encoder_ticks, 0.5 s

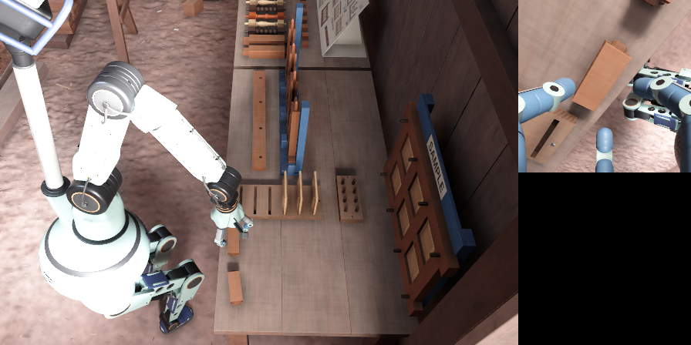R joints 51 8 127 15 38 154, 216 -281 76, 1 0 -100, -81 59 -1, 62, tips 0 -40 146, 34 19 146, -34 20 147. Torso joints 164. Base. Camera -136 -850 1289, 37 46 -81, 77 -63 0
2627,2143,3496,2216,2478,3804,62,0,-40,146,34,19,146,-34,20,147,164,0,0,2048

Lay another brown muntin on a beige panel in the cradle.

2623,2157,3501,2217,2459,3803,63,0,-40,146,33,19,146,-34,20,147,164,0,0,2048
